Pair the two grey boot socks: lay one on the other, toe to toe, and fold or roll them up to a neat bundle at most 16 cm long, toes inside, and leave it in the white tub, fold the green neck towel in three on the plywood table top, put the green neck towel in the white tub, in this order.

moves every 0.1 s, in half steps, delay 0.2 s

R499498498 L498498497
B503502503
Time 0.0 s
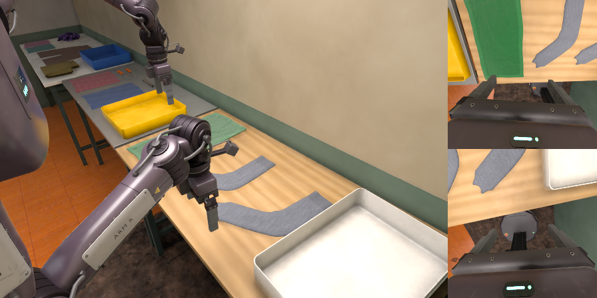C535 R480627365500600500549500413110e431592291 L442605485500600500549500413110e384490464

R498500497 B511508509
B521515518
B531522525
B538528531
B541531534
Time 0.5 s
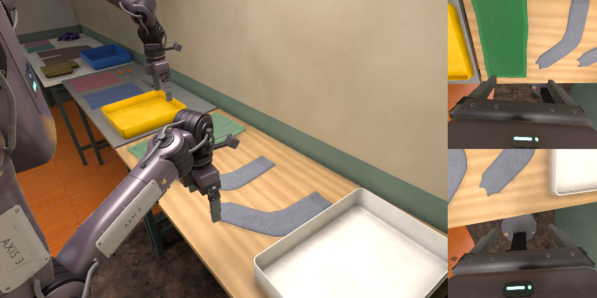C535 R482627374500600500553500415110e435592298 L439604492500600500553500415110e383490468

B541531535
B539529534
B534525530
B526520523
R501498490 B517513515
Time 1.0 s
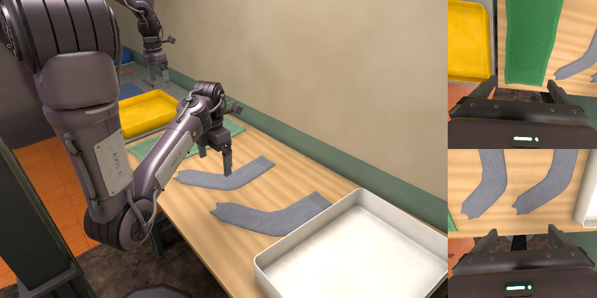C535 R487627414500600499563500423110e450592329 L428606526500600499563500423110e376490492

B507505506
hold
hold
hold
hold
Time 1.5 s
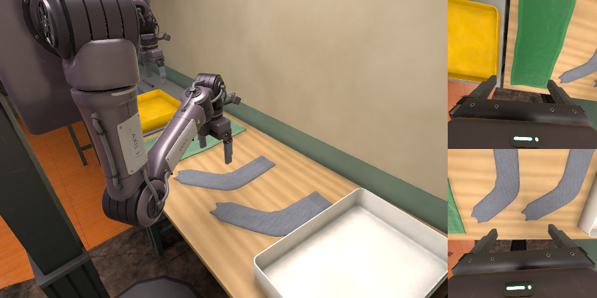C535 R487627424500600500566500425110e454592341 L424605533500600500566500425110e372489500

hold
hold
hold
hold
hold
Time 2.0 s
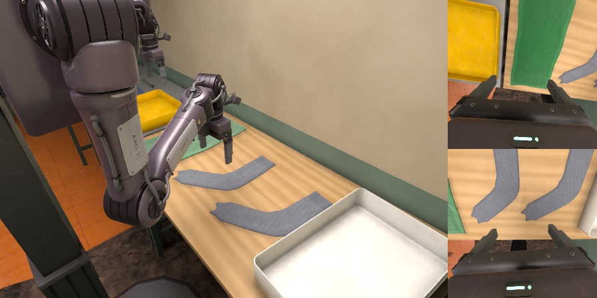C535 R487627424500600499566500425110e454592341 L424605534500600499566500425110e373490500

hold
R501500502
R503498510502496496500
R509498518505490492500
R514498527507486489500
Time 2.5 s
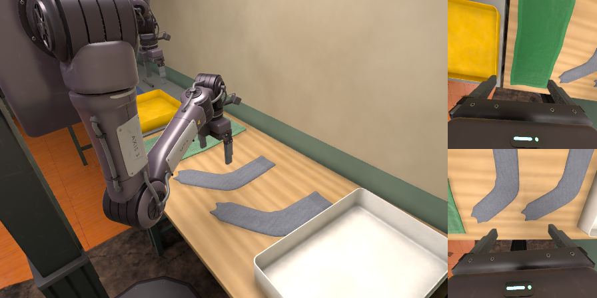C535 R487627424500600500566500425110e454592342 L424605533500600500566500425110e373490500

R520496537508482486500
R522496545510478482500
R524496556513474478500
R528496562513468476500
R530494566514464473500
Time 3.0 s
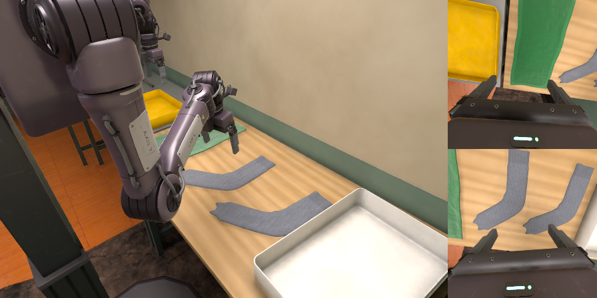C535 R492626435513599509578495437110e462592344 L424605533500600500566500425110e373490500

R534494568512460469500
R538494568511458468500
R543496568512456465500
R547500563508452463500e579466518
R556502555505450462500e573462517
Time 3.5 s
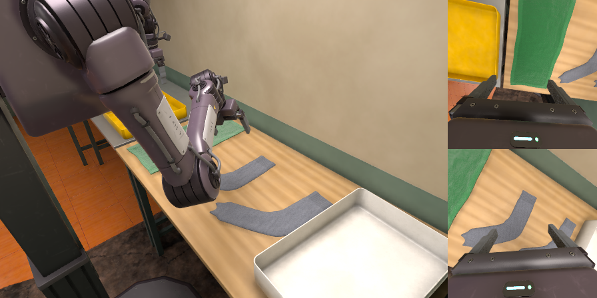C535 R502625455534590528592475468110e480588349 L424605533500600500566500425110e373490500

R565504547503452463500e576452515
R578506537499452463500e579444516
R584506527495452464500e575438513
R584504520495454468500e570432512
R578502514494456474500e564428513
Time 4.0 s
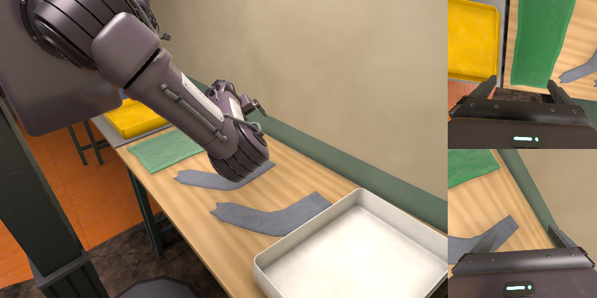C535 R520627469546575548582443510110e503575353 L424605533500600500566500425110e372490500

R563502509491456482500e556428516
R544502504490458492500e547428521
R526504496488462500500e540426525
R512508486486468508500e534426529
R508510470480474514500e527426530
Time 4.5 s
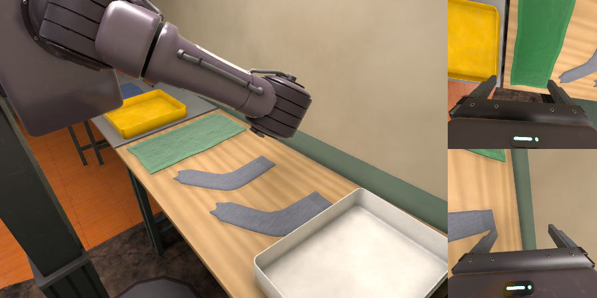C535 R537629473536571560559432544110e520556356 L425605533500600500566500425110e372490500

R510508454475478520500e522426529
R520504439470486520500e516428527
R530496426469496518500e513426525
R541486417468504517500e508430521
R550476412467508515500e503436517
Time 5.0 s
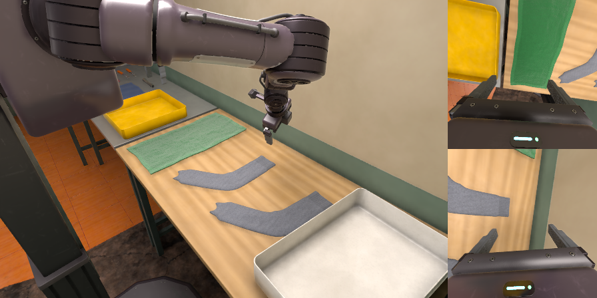C535 R542631461513587548556454569110e527535362 L424605533500600500566500425110e372490500

R553468410469514514500e501438518
R553460413472518512500e498442513
R550454416473522509500e497448511
R546452421476522507500e494452513
R540452430481522507500e493458509
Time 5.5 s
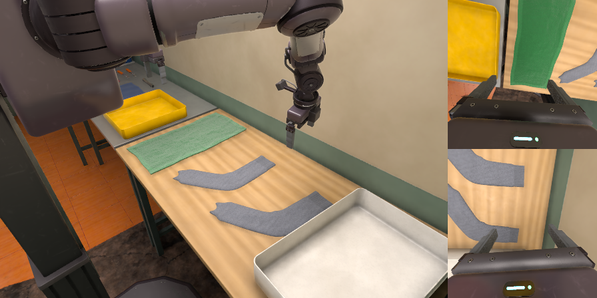C535 R556623437504598520570483570110e529516363 L424605533500600500566500425110e372490500

R533454438482522506500e493468509
R528460449486518504500e494478510
R520466460490514503500e494480510
R514474468492512502500e494486510
R508484479496508500500e496494509
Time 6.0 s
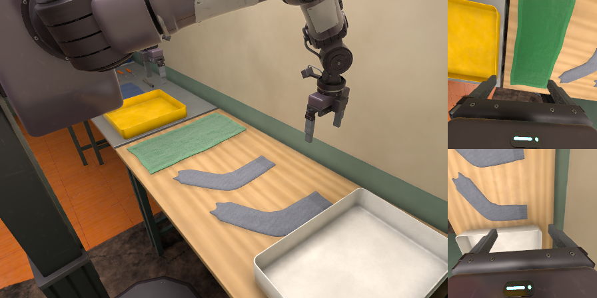C535 R566610421501600503583498556110e528504363 L424605533500600500566500425110e372490500

R503492489
hold
hold
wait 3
R497498495
hold
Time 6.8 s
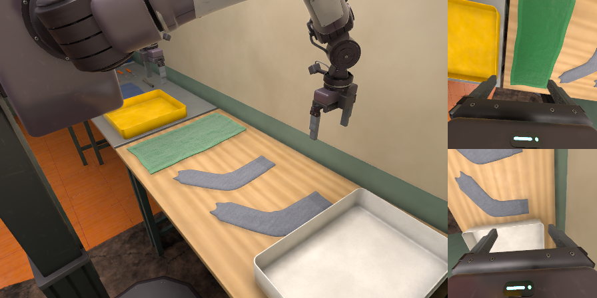C535 R568608417500600500586500552110e527501363 L425605533500600500566500425110e372490500

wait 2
L499498498
L496496500
L492494502502496499500
L488494507501494497500
L483492510502492496500
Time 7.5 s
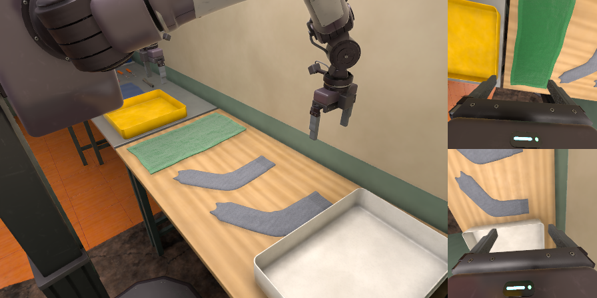C535 R568607417500600500586500552110e528501362 L424605533500600500566500425110e372490500

L478490513502490496500
L472490515501488495500e484498496
L470490516500486493500e478498494
L467490515502484492500e471504494
L466492513502482492500e465508493
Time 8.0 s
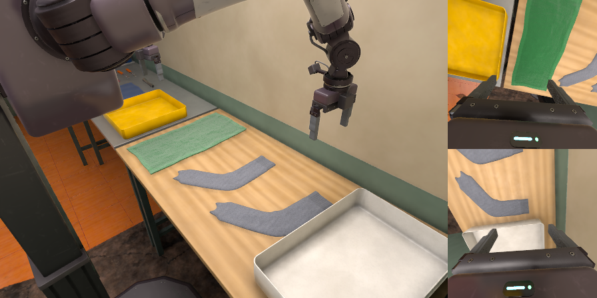C535 R568607417500600500586500552110e528501362 L419603537504600501572498431110e366490499

L465496512501480490500e463514492
L466498509500480488500e460520491
L470502504497480488500e459522490
L476508498496478486500e462526490
L481514492495478484500e458532488
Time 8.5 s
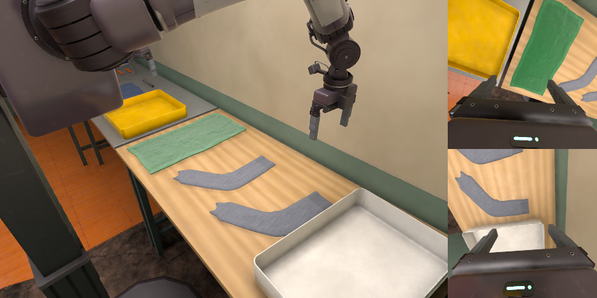C535 R568608417500600500586500552110e528501362 L411602541513599503583491445110e353493496

L491520485493480481500e461542489
L502524476490482480500e466550490
L515528467490482480500e468556489
L530530461489484478500e472566489
L548530452486488476500e479574492
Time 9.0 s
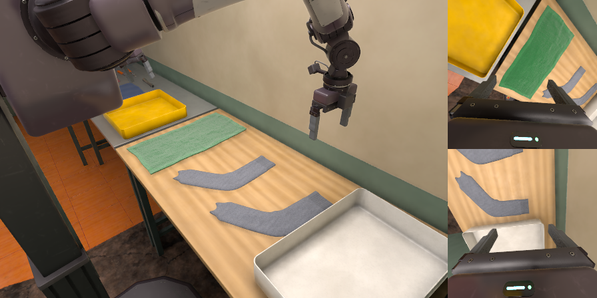C535 R568607417500600500586500552110e528501362 L407607539529596500589473463110e340504492

L568530443483492475500
L588528436483494475500
L601522428483498475500e515590502
L618512418482504474500e528586504
L634502404485510474500e542584508
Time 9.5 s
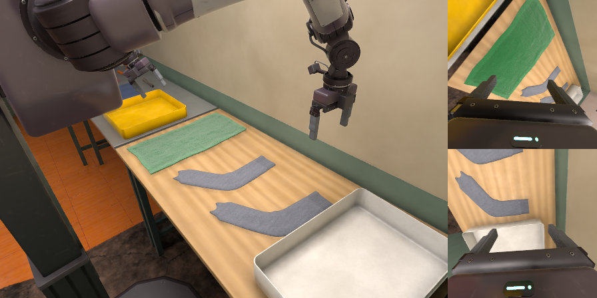C535 R568607417500600500586500552110e528501362 L424616527549586491584450479110e336523490

L639494389484516477500e558580512
L643480380486522476500e572572515
L644466370488526477500e582562516
L638454361491530477500e595550518
L627444354495534480500e605536519
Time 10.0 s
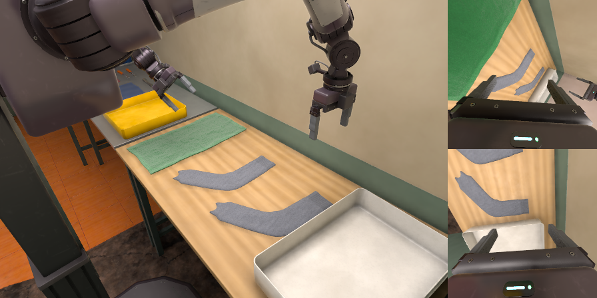C535 R568607417500600500586500552110e528501362 L461617499566570471567429480110e348544492

R498498497 L612438349499536482500e611522518
L597434347502538485500e614508516
L580434345505540485500e617492512
L560438347511540487500e616478507
L541448354514540489500e613468502
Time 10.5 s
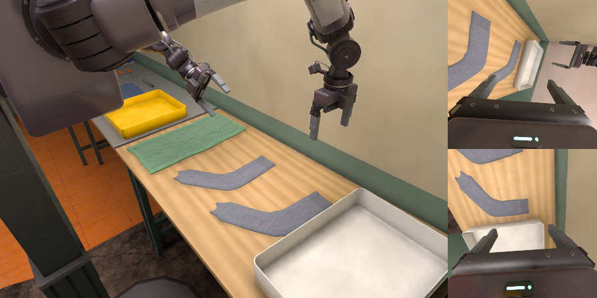C535 R568607417500600500586500552110e528501362 L495602459563556447544417464110e376552497

L523458363518540491500e610458497
L508468377523538491500e604448491
L494480389525538492500e597438486
L483494405527536495500e591432481
L477504423530534496500e581432475
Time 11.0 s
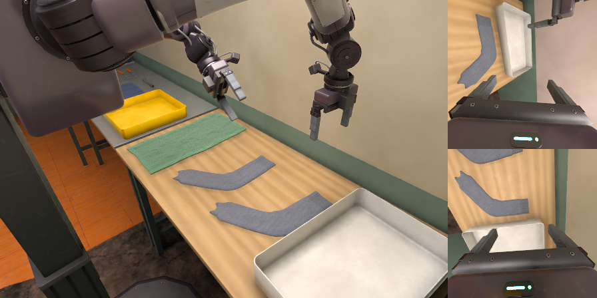C535 R568608417500600500586500552110e528500362 L506589419545560434517422440110e406542497

L473512439532530495500e572430469
L470520457533528497500e566426465
L470526474533526497500e553430464
L471528487531524498500e546438461
L474528499531520498500e541436459
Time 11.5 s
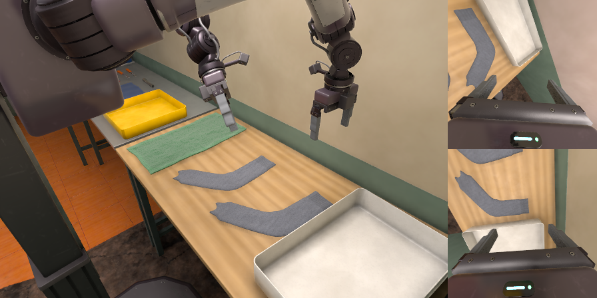C535 R568608417500600500586500552110e528500362 L501591399528577443491443418110e428522490

L475530513532518499500e535442458
L477528521531516498500e530448456
L479528527530514499500e523452461
L482524532528514500500e520458463
L484522535527512498500e516464465
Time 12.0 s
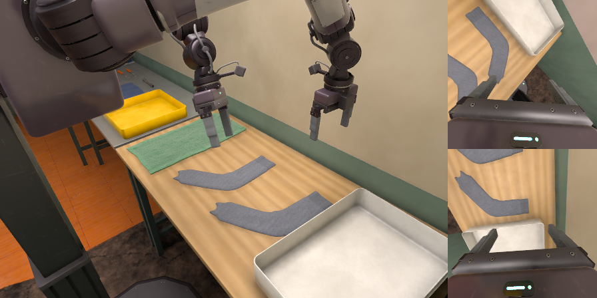C535 R568608417500600500586500552110e528500362 L494600400521591465473471408110e438505479

L486518534523510500500e514470468
L486514532521510499500e510474473
L489512528516508500500e509484476
L490508522512506500500e506488483
L493504516509504499500
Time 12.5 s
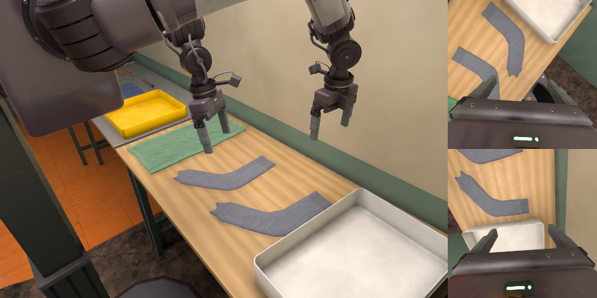C535 R568608417500600500586500552110e528500362 L491606409518597485462493408110e442495469

L494502510
L495500503503500501500
hold
hold
hold
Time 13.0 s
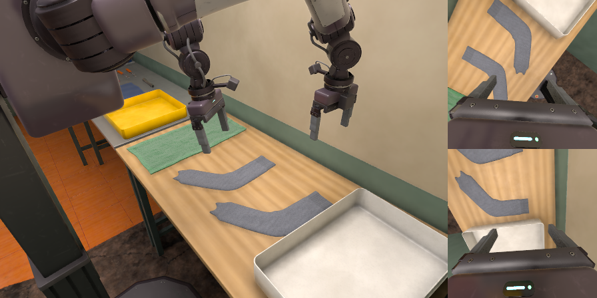C535 R568608417500600500586500552110e528500362 L490607413518598492459500409110e443493467

hold
hold
L494498501
hold
hold
hold
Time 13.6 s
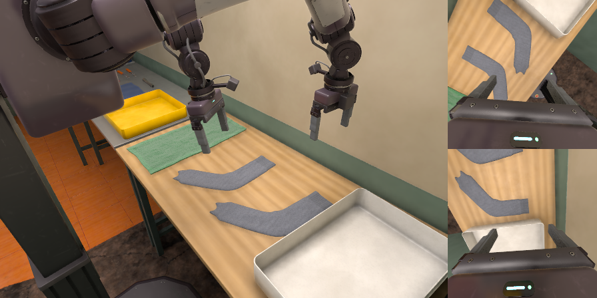C535 R568608417500600500586500552110e528500362 L490607413518598492459500409110e443493467

R497500499 L497500499
R497508499e499516510 L497508499e500510500
R496516500e499526510 L496518500e500520500
R496524500e499534510 L496526500e498528501
R497532499e499542510 L497532499e498536501
R496542498e499550510 L497542499e501546502
R496548500e500554512 L497548499e503550501
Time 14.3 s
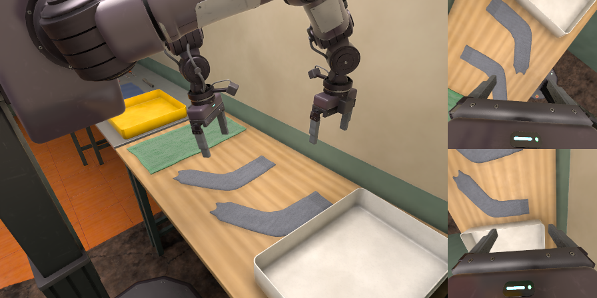C535 R568612417500600500586500552110e527505363 L489611413518598492459500409110e443497467

R496552500e500556512 L497552502e503552501
R497546499e499552510 L496548500e501550502
R496540498e499550510 L497542499e501546502
R495538499e501548509 L497540499e501544502
R495536499e499544510 L496536500e500540500
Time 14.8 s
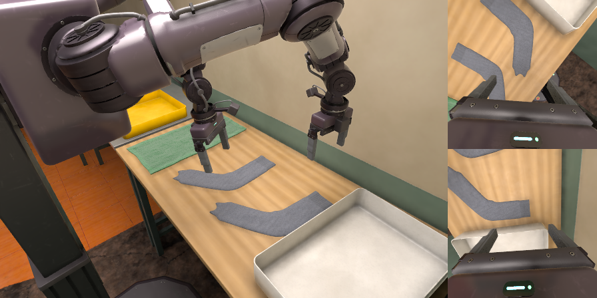C535 R568625417500600500586500552110e528518363 L490625413518598492459500409110e444510466

R497538499e499546510 L496538500e500540500
R497540499e499548510 L497540499e501544502
R497538499e499546510 L497538499e501542502
R497534499e498544508 L497536499e500538500
R496536500e500546507 L497538499e500542500
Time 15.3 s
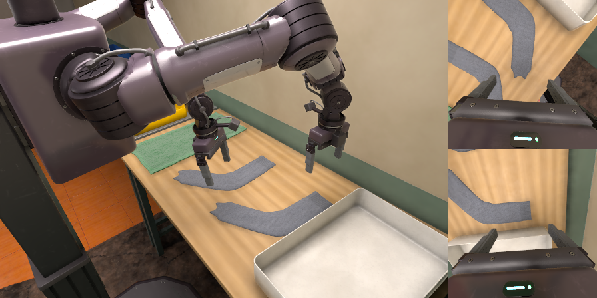C535 R568637417500600500586500552110e528529363 L489636413518598492459500409110e444522467

R495540499e501548509 L496540500e501544502
R497534499e499542510 L498534501e499538503
R497532499e499542510 L498534501e498538501
R497538499e498548508 L497540499e500544500
R497544499e501552509 L497544499e501546502
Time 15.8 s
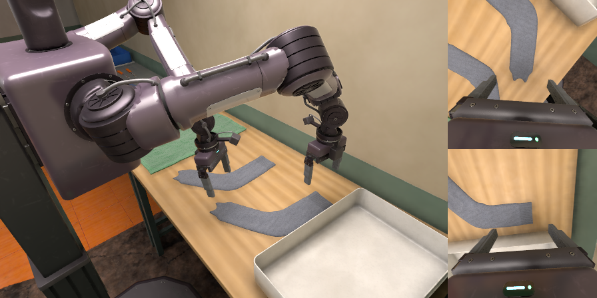C535 R568648417500600500586500552110e528540363 L489647413518598492459500409110e444532467

R497536499e500546507 L497538499e501540502
R497534499e498542508 L497536499e500538500
R495538499e498546508 L496538500e498542501
R495540499e500550507 L496540500e499544503
R497538499e500548507 L498540501e501542502
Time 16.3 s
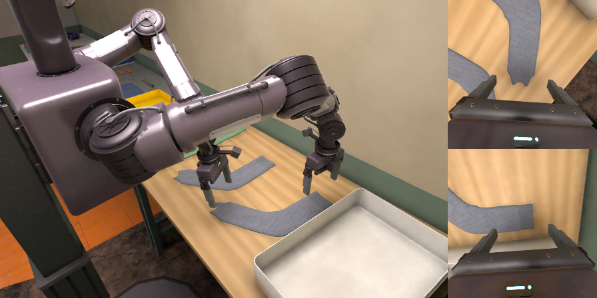C535 R568659417500600500586500552110e528551363 L490659413518598492459500409110e444544466

R497534499e499542510 L498536501e500538500
R497526499e498538508 L497526499e497534502
R497516499e498530508 L497516499e497524502
R497506499 L497508499
R497500499500500500500
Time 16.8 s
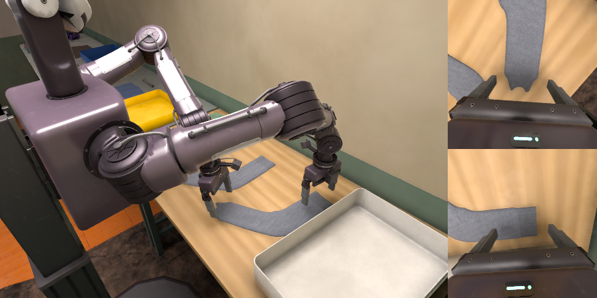C535 R568669417500600500586500552110e528562363 L489669413518598492459500409110e443554467

hold
R496500500
hold
R497498499500500500460 L496500500499500498460
R498500501500500500460 L498502501499500498460
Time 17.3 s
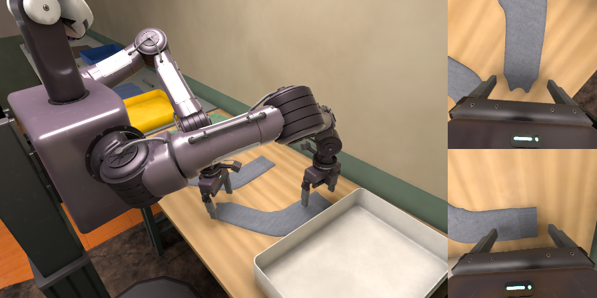C535 R568670417500600500586500552110e527563363 L489670413518598492459500409110e443555467

R498504501500500500460 L498506501500500500460
R497508502e502520508 L498510501
R497510502e504524502 L498512501500500500460
R498512501499500498460e502524508 L498510501500500500460
R499508503499500498460 L498510501
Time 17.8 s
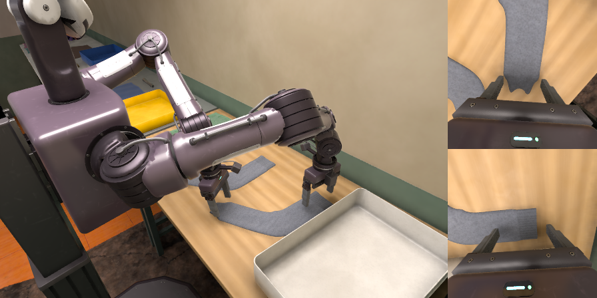C535 R568672417499600500586500552095e528565363 L490672413518598492459500409073e443556467

R498508504500500500467 L498510501
R497508502 L499510503
R498510501e501520506 L499510503
R498510501e502522503 L497510499499500498500
R497510499e502522503 L497510499
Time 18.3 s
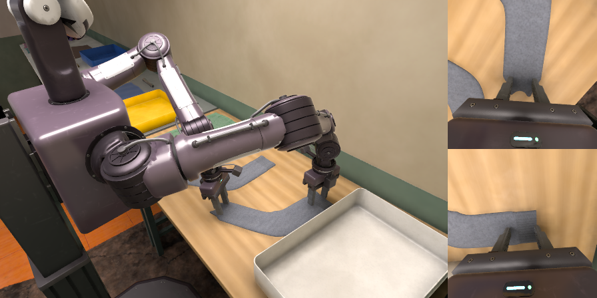C535 R568675418500600500586500552043e528568364 L490675413518598492459500409040e444559466

R496508500e502520503 L497508499
R497508499e500518507 L497508499e504516502
R497508499e500516507 L498510501e502522508
R497498499e498504508 L498498501e500500500
hold
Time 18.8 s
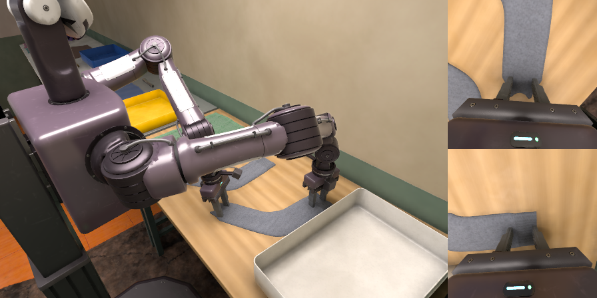C535 R569677418500600500586500552040e529573363 L490677413519598492459500409040e445561467

hold
R496498500 L497500499
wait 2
R496500498500498500460 L496502500500498500460
R496502498
hold
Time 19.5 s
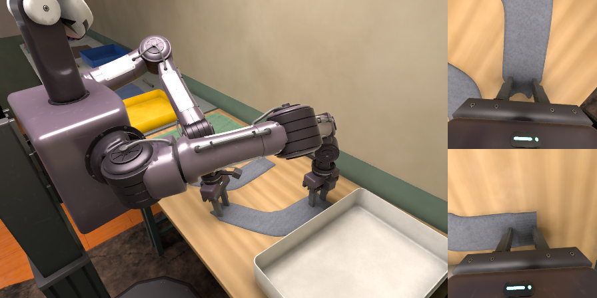C535 R569677418500600500586500552040e529573363 L490677413519598492459500409040e445561467

hold
L497504499
hold
hold
hold
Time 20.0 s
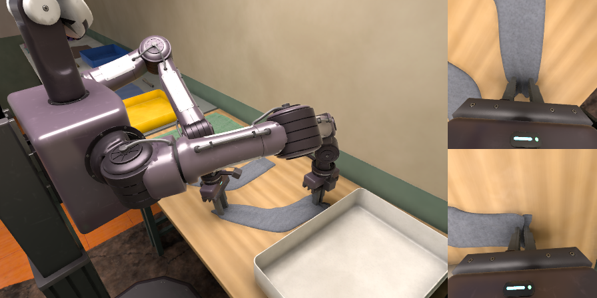C535 R568677418500600500585500552004e529573363 L490677413519598492460500408018e445561467

hold
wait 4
R496484500499500498500e503506493 L497484502
R495464503e501504495 L498464504
R493446511500500500500 L499448517501500502500
R487432524 L496438533502500503500
